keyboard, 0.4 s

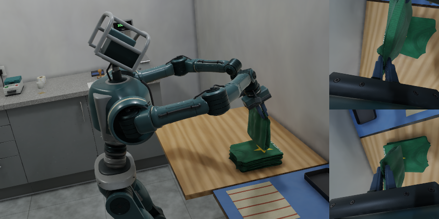R 358 702 1466, 37 92 13, -90 39 -19, 7. L 332 701 1591, 39 92 3, -90 39 -19, 7. Base. Camera 970, -4 39 92, 99 11 0

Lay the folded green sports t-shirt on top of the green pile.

R> d34 f9 w8 i1 l4 x3 L> d33 f9 w8 i1 l4 x3
